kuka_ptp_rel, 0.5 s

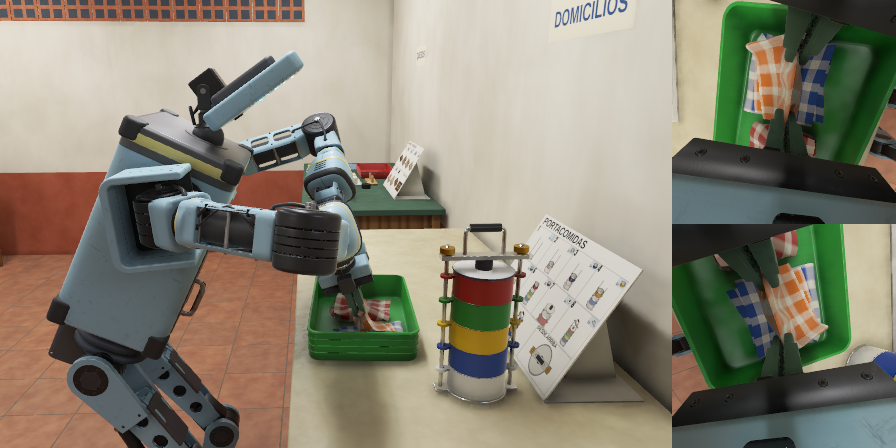R joints 121 46 -107 131 64 -66 5, 436 -136 98, 33 19 -93, 94 -9 32, 4. L joints 136 6 -120 111 76 -48 14, 442 -54 96, 29 -24 -92, -94 10 -33, 4. Torso joints 414. Base. Camera 293 -1221 580, 8 96 -25, 100 -9 0

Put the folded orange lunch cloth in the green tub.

R: PTP_REL {A1 -4.34, A2 -0.74, A3 -2.21, A4 4.82, A5 -10.03, A6 -2.39, A7 7.22}
R: GRIP(5.6)
L: PTP_REL {A1 -3.12, A2 -1.28, A3 -1.64, A4 5.55, A5 -12.37, A6 -2.62, A7 12.09}
L: GRIP(0.0)
